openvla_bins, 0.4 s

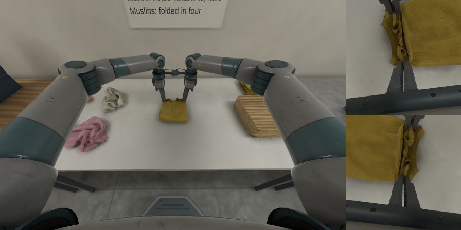R 76 -106 803, -12 65 75, 0 -75 66, 5. L -62 -107 801, 8 65 75, -1 75 -66, 4. Base. Head 0 49. Camera 574, 0 -66 -76

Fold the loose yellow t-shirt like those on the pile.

128 129 132 127 128 128 26 128 129 132 128 128 128 26 128 128 128 128 128
